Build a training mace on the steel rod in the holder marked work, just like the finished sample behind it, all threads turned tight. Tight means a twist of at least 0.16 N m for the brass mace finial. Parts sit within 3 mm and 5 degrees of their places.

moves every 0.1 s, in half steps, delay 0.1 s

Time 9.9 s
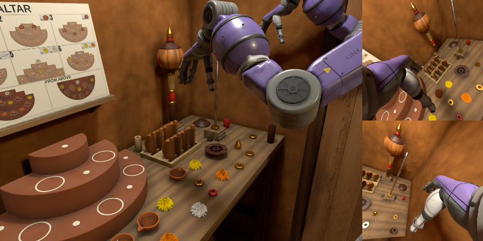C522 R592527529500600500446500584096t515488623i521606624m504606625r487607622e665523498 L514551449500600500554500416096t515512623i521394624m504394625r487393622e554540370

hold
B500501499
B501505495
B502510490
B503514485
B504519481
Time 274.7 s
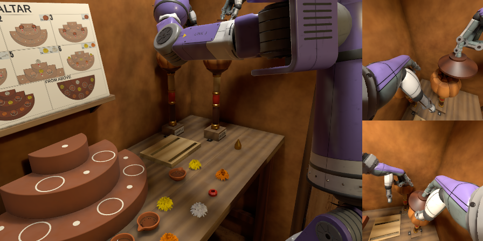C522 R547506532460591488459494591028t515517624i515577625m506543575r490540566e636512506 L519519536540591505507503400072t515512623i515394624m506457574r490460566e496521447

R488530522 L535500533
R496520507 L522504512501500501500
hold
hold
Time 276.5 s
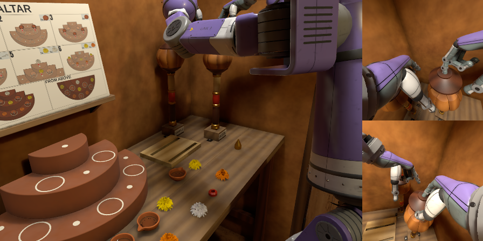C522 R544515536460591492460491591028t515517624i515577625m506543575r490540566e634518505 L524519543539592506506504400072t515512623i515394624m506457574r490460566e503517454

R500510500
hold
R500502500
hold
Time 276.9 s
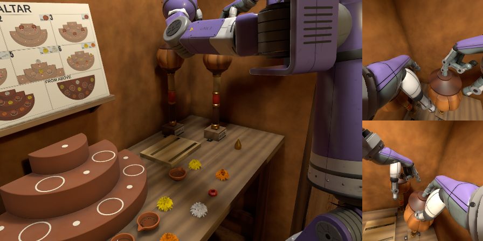C522 R544517536460591492460491591028t515517624i515576625m506543575r490540566e634519505 L524519543539592506506504400072t515512623i515394624m506457574r490460566e503517454

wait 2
Ri499500500 Li502500500m500500506
Ri499501500 Li505500500m499494525
Li507499500m498470544
Li507497499m500448541
Li503497499m501449524
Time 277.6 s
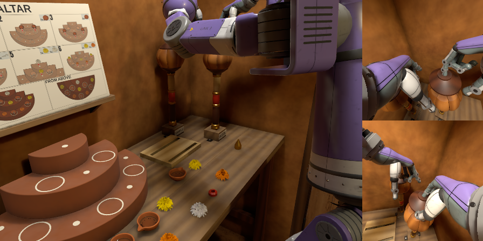C522 R544517536460591492460491591028t515517624i515577625m506543575r490540566e634519505 L524519543539592506506504400074t515512623i520397625m505450602r490460566e503517454

Li502497499m501465506
Lm501483500
hold
Ri501500500
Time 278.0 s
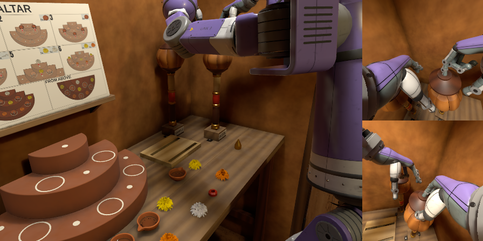C522 R544517536460591492460491591028t515517624i515577625m506543575r490540566e634519505 L524519543539592506506504400096t515513623i523397625m506396625r490460566e503517454

hold
hold
hold
hold
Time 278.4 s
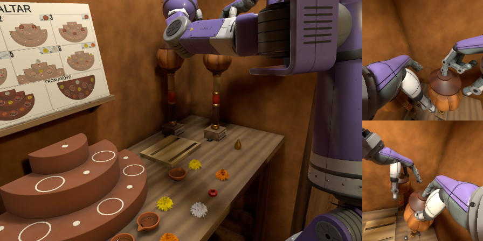C522 R544517536460591492460491591028t515517624i515577625m506543575r490540566e634519505 L524519543539592506506504400096t515513623i524397625m506393625r490460566e503517454

L503502500
L517506502
L533512503
L543514504
Ri499500500 L545514504
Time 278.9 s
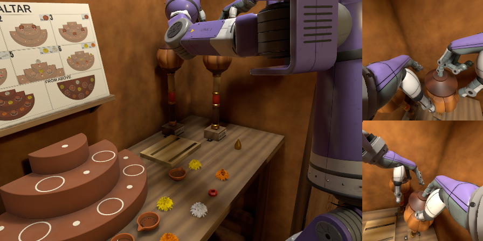C522 R544517536460591492460491591028t515517624i515577625m506543575r490540566e634519505 L529520543539592506506504400096t515513623i524397625m506393625r490460566e504518454

L543514504
L538514503
L533512503
L528508502
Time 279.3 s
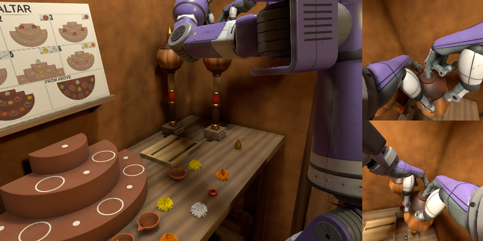C522 R544517536460591492460491591028t515517624i515577625m506543575r490540566e634519505 L537523544539592506506504400096t515513623i524397625m506393625r490460566e506521456

Ri500499499 L518506501
hold
hold
hold
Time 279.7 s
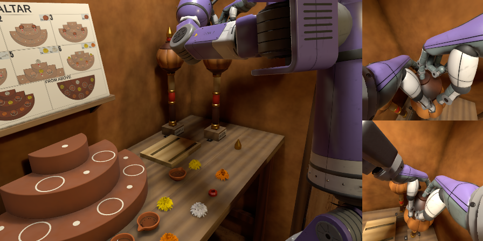C522 R544517536460591492460491591028t515517624i515576625m506543575r490540566e634519505 L540524544539592506506504400096t515513623i524397625m506393625r490460566e507522456

Ri501500501
hold
Lt500491501i500502500m500504500
Lt500490501i500504500m500506500
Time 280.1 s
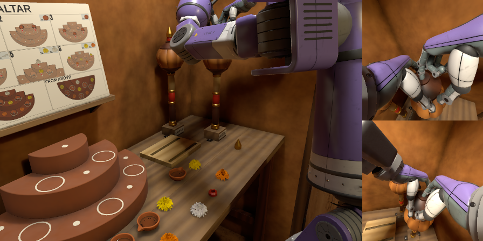C522 R544517536460591492460491591028t515517624i515577626m506543575r490540566e634519505 L540524544539592506506504400096t515511623i524398626m506394625r490460566e507522456

Lt500492501i500503500m500506500
Lt500497501i500497499m500506500
Ri500499500 Lt500493501m500502500
Lt500487502i500499500m500503501r500500499
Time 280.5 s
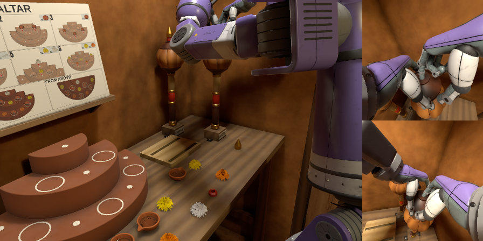C522 R544517537460591492460491591028t515517624i515577626m506543575r490540566e634519505 L540524544539592506506504400093t515508623i524399626m506401625r490460566e507522456

Lt500483502i500503501m500504501r500500497
Lt501484502i500505502m500506501
Ri500498499 Li499507502r500500497
Lt501486502r500500497
